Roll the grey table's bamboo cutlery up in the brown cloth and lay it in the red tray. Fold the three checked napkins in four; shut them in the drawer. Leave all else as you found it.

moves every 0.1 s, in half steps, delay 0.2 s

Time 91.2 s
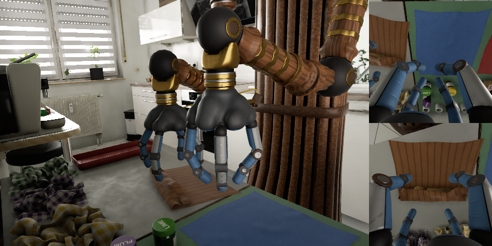C513 R486570423500600500464500407130t500425679i574500679m500575679r426500679e537517514 L515556370500600500599500485040t500530679i530499679m500470679r470500679e599512428

R513514516
R510514513499500502500
R504514510
R502512505
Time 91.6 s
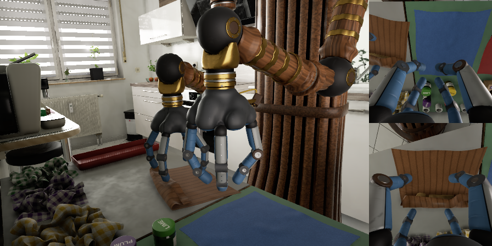C513 R490572426500600500463500407130t500425679i574500679m500575679r426500679e538518519 L515556370500600500599500485040t500530679i530499679m500470679r470500679e599512428

R502510505
R500508504
hold
hold
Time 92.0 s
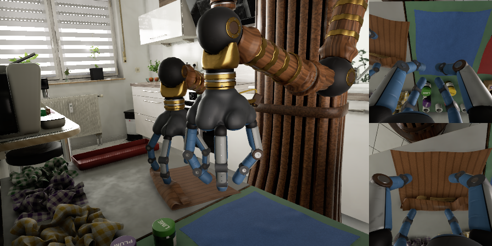C513 R490575427499600500464500407130t500425679i574500679m500575679r426500679e538518522 L515556370500600500599500485040t500530679i530499679m500470679r470500679e599512428

R501500503
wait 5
R499502502
R499504502
hold
hold
